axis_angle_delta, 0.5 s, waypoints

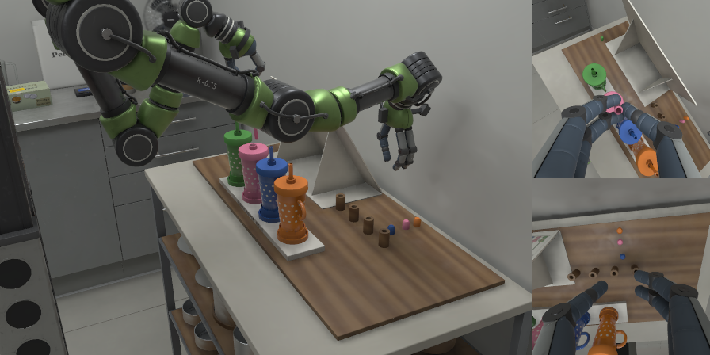R 745 -78 1114, 0 0 -100, 0 -100 0, 36, tips 0 -27 146, 12 26 147, -12 26 146. L 507 227 1270, 35 29 -89, 79 -61 11, 0, tips 0 7 144, 12 -9 146, -12 -2 145. Base. Camera -38 -1155 1698, 35 83 -43, 91 -40 -4

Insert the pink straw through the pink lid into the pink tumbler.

right position: 0.0 0.0 0.0; rotation: 0.92 0.38 0.11 0.4; gripper: 3.6; index: 0.0 0.0 0.0; middle: 0.0 0.0 0.0
left position: 0.3 0.0 -0.1; rotation: -0.57 0.82 -0.01 7.3; thumb: 0.0 -0.4 -0.1; index: 0.0 0.5 -0.2; middle: 0.0 0.2 -0.1
base: 0.0 0.0 0.0
